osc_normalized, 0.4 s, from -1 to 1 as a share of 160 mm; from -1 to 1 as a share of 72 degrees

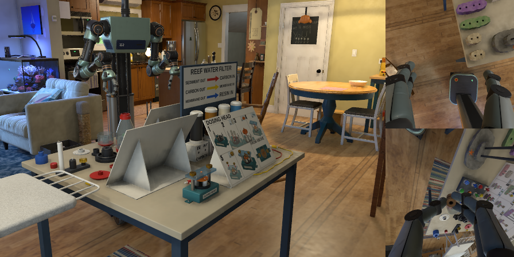R 405 -281 1060, 34 0 -94, 72 64 26, 7, tips 0 -13 145, 12 11 146, -12 11 146. L 370 241 1060, 34 0 -94, 0 -100 0, 126, tips 0 75 145, 12 -74 147, -12 -74 147. Base. Camera 2455 -1119 1386, -79 56 -25, 58 81 1

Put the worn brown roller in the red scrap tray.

[0.001, -0.009, -0.003, 0.000, 0.000, 0.000, 1.00, 0.000, 0.000, 0.000, 0.000, 0.000, 0.000, 0.000, 0.000, 0.000, 0.001, -0.009, 0.002, 0.002, 0.000, 0.000, -1.00, 0.000, 0.000, 0.000, 0.000, 0.000, 0.000, 0.000, 0.000, 0.000, 0.168, -0.695, 0.147]
